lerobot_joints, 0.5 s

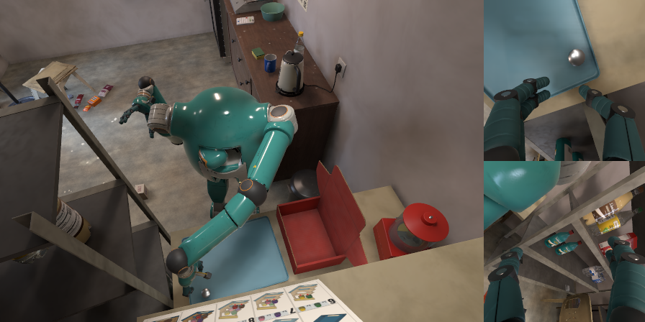R joints -13 5 144 138 147 -115 10, 1 -375 301, 97 5 -23, 22 -47 86, 126, tips 0 -75 146, 12 74 147, -12 74 147. L joints 106 9 -98 42 -70 75 42, 553 -71 88, 1 0 -100, 99 -17 1, 44, tips 0 31 145, 12 -30 147, -12 -30 147. Torso joints 472. Base. Camera 764 181 1132, -58 -9 -81, -8 100 -6
{"right_j1.pos": -13.0, "right_j2.pos": 4.9, "right_j3.pos": 143.9, "right_j4.pos": 138.2, "right_j5.pos": 146.7, "right_j6.pos": -115.0, "right_j7.pos": 9.9, "right_grip.pos": 100, "right_thumb_x.pos": 0.0, "right_thumb_y.pos": -74.9, "right_thumb_z.pos": 145.6, "right_index_x.pos": 11.5, "right_index_y.pos": 73.7, "right_index_z.pos": 146.7, "right_middle_x.pos": -11.5, "right_middle_y.pos": 73.7, "right_middle_z.pos": 146.7, "left_j1.pos": 106.3, "left_j2.pos": 9.1, "left_j3.pos": -97.5, "left_j4.pos": 42.1, "left_j5.pos": -70.1, "left_j6.pos": 74.9, "left_j7.pos": 41.9, "left_grip.pos": 35, "left_thumb_x.pos": 0.0, "left_thumb_y.pos": 31.1, "left_thumb_z.pos": 145.3, "left_index_x.pos": 11.5, "left_index_y.pos": -30.4, "left_index_z.pos": 146.8, "left_middle_x.pos": -11.5, "left_middle_y.pos": -29.7, "left_middle_z.pos": 146.5, "t1.pos": 471.7, "forward.pos": 0.0, "left.pos": 0.0, "turn_left.pos": 0.0}

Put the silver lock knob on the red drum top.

{"right_j1.pos": -13.0, "right_j2.pos": 4.9, "right_j3.pos": 143.9, "right_j4.pos": 138.2, "right_j5.pos": 146.7, "right_j6.pos": -115.0, "right_j7.pos": 10.0, "right_grip.pos": 100, "right_thumb_x.pos": 0.0, "right_thumb_y.pos": -74.9, "right_thumb_z.pos": 145.6, "right_index_x.pos": 11.5, "right_index_y.pos": 73.6, "right_index_z.pos": 146.8, "right_middle_x.pos": -11.5, "right_middle_y.pos": 73.6, "right_middle_z.pos": 146.8, "left_j1.pos": 104.9, "left_j2.pos": 9.8, "left_j3.pos": -97.3, "left_j4.pos": 39.6, "left_j5.pos": -70.1, "left_j6.pos": 74.8, "left_j7.pos": 37.9, "left_grip.pos": 35, "left_thumb_x.pos": 0.0, "left_thumb_y.pos": 31.3, "left_thumb_z.pos": 145.3, "left_index_x.pos": 11.5, "left_index_y.pos": -30.3, "left_index_z.pos": 146.9, "left_middle_x.pos": -11.5, "left_middle_y.pos": -29.4, "left_middle_z.pos": 146.1, "t1.pos": 471.7, "forward.pos": 0.0, "left.pos": 0.0, "turn_left.pos": 0.0}
